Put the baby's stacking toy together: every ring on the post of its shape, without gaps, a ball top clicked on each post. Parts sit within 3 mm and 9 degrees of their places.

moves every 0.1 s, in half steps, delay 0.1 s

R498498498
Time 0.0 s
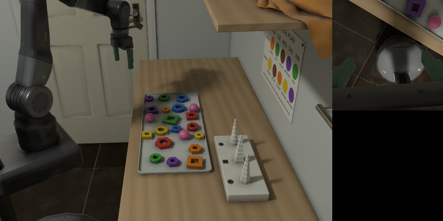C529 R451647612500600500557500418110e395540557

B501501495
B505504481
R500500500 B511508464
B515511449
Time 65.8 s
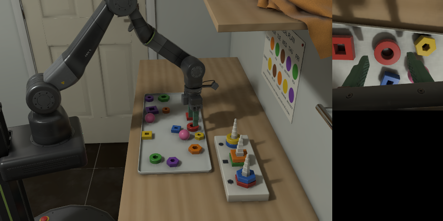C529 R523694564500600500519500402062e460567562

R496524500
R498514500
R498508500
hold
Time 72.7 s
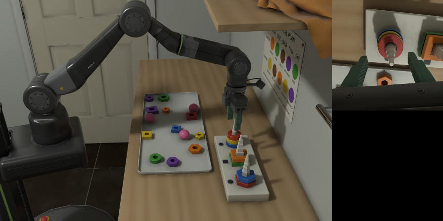C529 R556671527500600500519500402065e471576541

R421482577
R417496579
R417508579500498500500
R419514577
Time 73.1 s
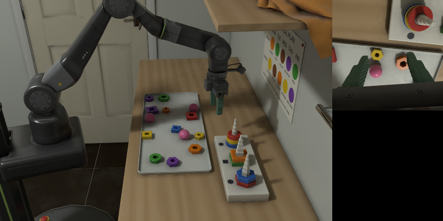C529 R540666543500600500520500402062e458563548

R419520577500498502500
R421522577
R421526577502498500500
R419528575502498500500
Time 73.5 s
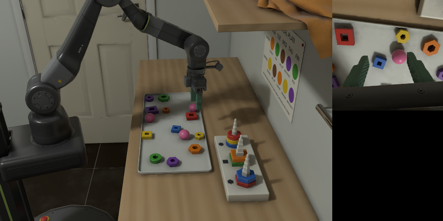C529 R523670559500600499521499402062e449556556

R419528573500498500500
R421530573500498500500
R423532576
R423532574502498500500
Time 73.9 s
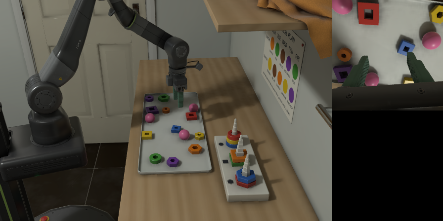C529 R508676574501600499522499403062e441553564

R421534573502496502500
R421534571
R428532568500498500500
R437526559
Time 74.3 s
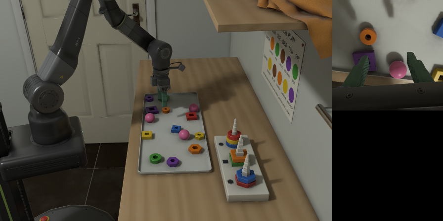C529 R490685592500600500524500403062e435553574

R454516542
R470510525
R485504513
hold
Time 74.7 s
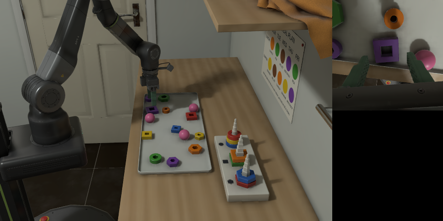C529 R479689602501600500525499403062e431554580

hold
hold
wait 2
R500498496
hold
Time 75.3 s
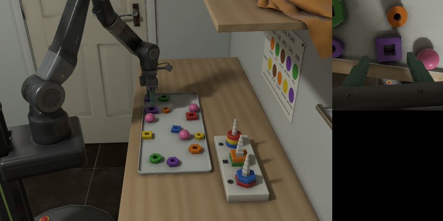C529 R479689603500600500525500403062e431554581

hold
R498500498
hold
R498504498
R498524496
R501546494500502500500
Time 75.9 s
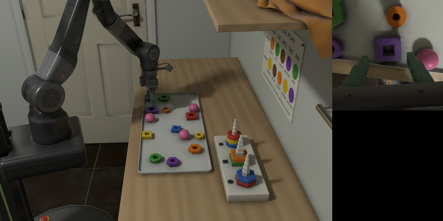C529 R479690602500600500525500403062e432554581

R500548496
R498538498
R498524500
R498516498
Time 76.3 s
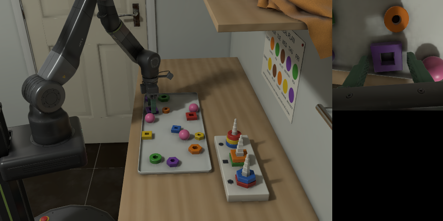C529 R479699602500600500524500403062e437559585

hold
hold
hold
R498498500500500500474
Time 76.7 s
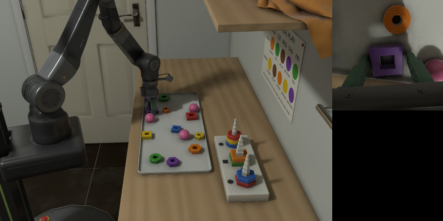C529 R479701602500600500524500403062e438561586

hold
hold
hold
hold
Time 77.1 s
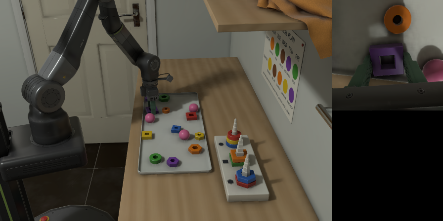C529 R479701602500600500524500403049e438561586

hold
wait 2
R503480492
R512458481
R532448457
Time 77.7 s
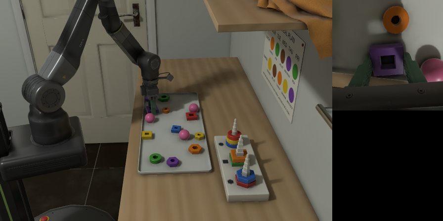C529 R479700601500600500524500403049e437560586

R550450432500502500500
R559456419500504500500
R562460417500504500500
R564462417500506500500
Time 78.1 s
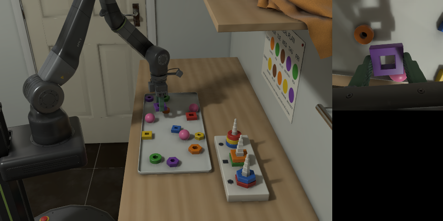C529 R491689587500600500522500403049e438555574

R564462415498506500500
R562464415498506500500
R562466415500506498500
R564468415500506498500
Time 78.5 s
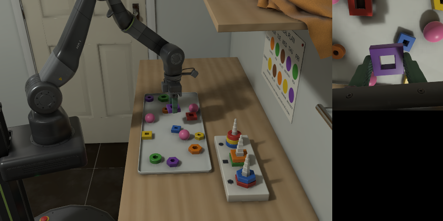C529 R505681569500600500518500402049e442553563

R564468415498506500500
R564468415498506500500
R564470415500506500500
R564472415500506500500
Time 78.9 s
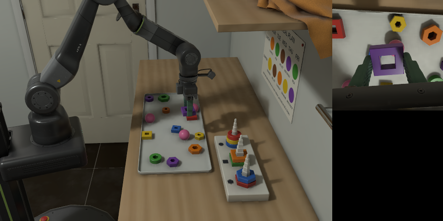C529 R519674550500600500514500401049e447555553

R564472415498506498500
R564472415498506498500
R562472415500508500500
R564476415500508500500
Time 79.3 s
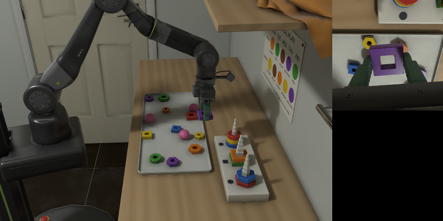C529 R533668532500600500509500400049e454559544

R564478415498506500500
R564480415498506500500
R564480415500506498500
R559486421500506498500
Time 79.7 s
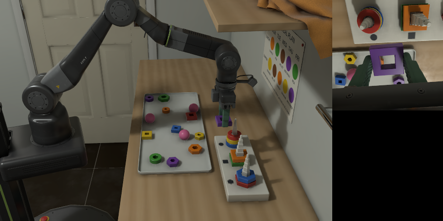C529 R545664516499600500504500400049e463567535

R552490432
R538496451498504500500
R523498468
R509498487
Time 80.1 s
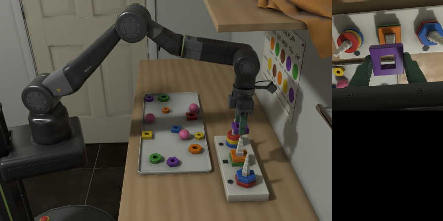C529 R557663500499600500500500400049e472578528

R500498496500500498500
hold
R498498502
hold
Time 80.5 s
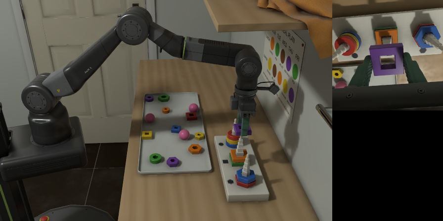C529 R558663499500600500500500400049e473579527

hold
R496498504
hold
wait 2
R496518504
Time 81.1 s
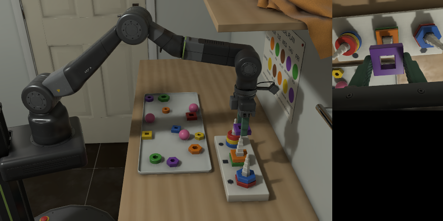C529 R558663499500600500500500400049e473579527

R496542504
R498562502
R498572502
R496568502
